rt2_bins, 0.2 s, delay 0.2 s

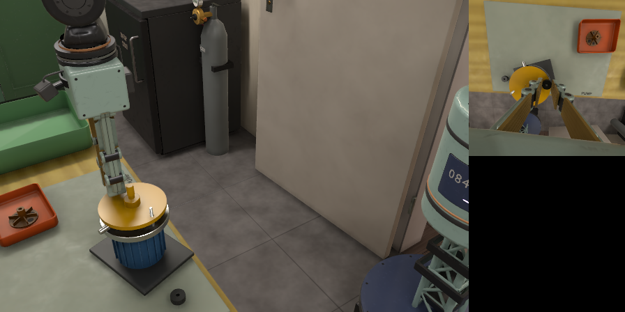R 888 -269 180, 0 -1 -100, -8 -100 1, 25. Camera 1039 391 671, -44 -70 -57, -84 54 0

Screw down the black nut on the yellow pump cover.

0 128 128 128 128 128 128 197
